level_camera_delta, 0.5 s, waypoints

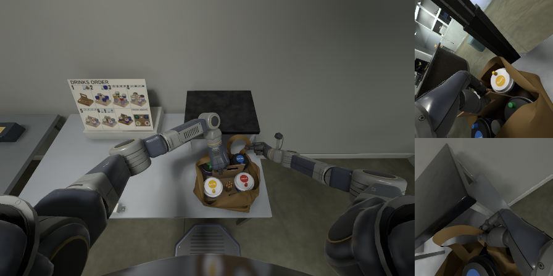R 222 760 443, -88 43 21, 43 51 75, 0, tips 17 43 125, 24 51 126, 6 47 125, -10 41 57, -22 41 51. L 50 683 291, 21 98 3, -14 0 99, 0, tips 15 -40 124, 24 -52 125, 7 -53 126, -10 -43 56, -22 -42 51. Base. Head 0 56. Camera 881, 0 83 56, 100 0 0

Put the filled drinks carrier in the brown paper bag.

R502486500500500500501t504542476i493480490m497481487r499502499l501499501 L500499500500500500500t508464479i495519490m497520487r500501500l501501501 B500500500
